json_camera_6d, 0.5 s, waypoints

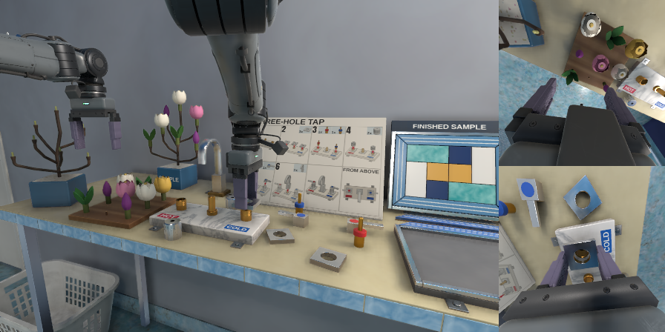R -7 81 618, 0 98 20, -38 18 -91, 54. L -411 -58 698, 0 98 20, 100 1 -9, 94. Base. Camera 275, 0 -98 -20
{"right": {"position": [-0.007, 0.081, 0.618], "rotation": [0.927, 0.074, -0.368, -0.376, 0.184, -0.908], "gripper": 0.054}, "left": {"position": [-0.411, -0.058, 0.698], "rotation": [0.088, -0.196, 0.977, 0.996, 0.015, -0.087], "gripper": 0.094}, "base": [0.000, 0.000, 0.000]}

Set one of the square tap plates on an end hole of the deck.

{"right": {"position": [-0.007, 0.109, 0.624], "rotation": [0.929, 0.072, -0.362, -0.369, 0.185, -0.911], "gripper": 0.042}, "left": {"position": [-0.411, -0.058, 0.698], "rotation": [0.089, -0.196, 0.977, 0.996, 0.015, -0.087], "gripper": 0.094}, "base": [0.000, 0.000, 0.000]}
